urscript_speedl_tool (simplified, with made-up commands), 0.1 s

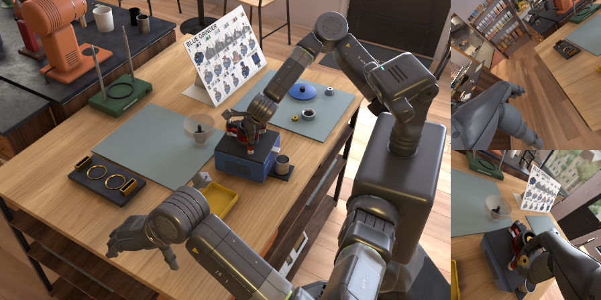R 62 954 1096, 1 100 0, -12 0 99, 16, tips 16 30 124, 24 62 125, 6 61 125, -10 40 62, -21 39 56. L -169 733 496, 0 100 0, 90 0 -44, 96, tips 15 12 123, 21 -106 124, 4 -106 125, -13 -107 122, -28 -104 102. Base. Camera 1142, -2 68 73, 100 2 0

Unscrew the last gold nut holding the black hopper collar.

right: speedl(in_tool([0.000, 0.000, 0.000, 0.03, 0.00, -1.92]), a=5)
right: rq_move(252)
right: set_thumb([0.000, 0.000, 0.000])
right: set_index([0.000, 0.000, 0.000])
right: set_middle([0.000, 0.000, 0.000])
right: set_ring([0.000, 0.000, 0.000])
right: set_little([-0.002, 0.000, -0.012])
left: speedl(in_tool([0.000, 0.000, 0.000, 0.00, 0.00, 0.00]), a=5)
left: rq_move(0)
left: set_thumb([0.000, 0.000, 0.000])
left: set_index([0.000, 0.000, 0.000])
left: set_middle([0.000, 0.000, 0.000])
left: set_ring([0.000, 0.000, 0.000])
left: set_little([0.000, 0.000, 0.000])
set_base([0.000, 0.000, 0.00])
